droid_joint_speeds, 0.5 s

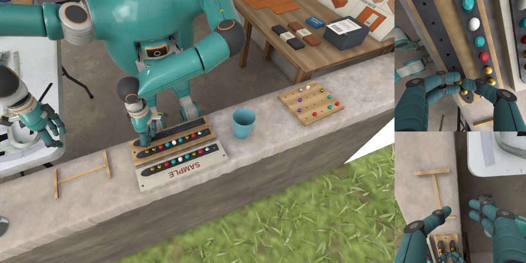R joints 90 118 -62 126 107 -78 -146, 380 -398 123, -1 1 -100, -100 0 1, 33, tips 0 -25 145, 12 24 146, -12 24 147. L joints 125 18 -88 85 -86 78 68, 428 -136 29, 0 0 -100, 91 -42 0, 1, tips 0 11 130, 12 -8 131, -12 -7 131. Torso joints 330. Base. Camera 901 -101 679, -55 16 -82, 36 93 -5

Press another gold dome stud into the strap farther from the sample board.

[0.00, 0.00, 0.00, -0.01, 0.00, 0.00, 0.00, 0.74, 0.000, 0.000, 0.000, 0.000, 0.000, 0.000, 0.000, 0.000, 0.000, -0.02, -0.02, -0.02, -0.02, -0.02, -0.01, 0.00, 1.00, 0.000, 0.000, 0.000, 0.000, 0.000, 0.000, 0.000, 0.000, 0.000, 0.000, 0.000, 0.000, 0.000]
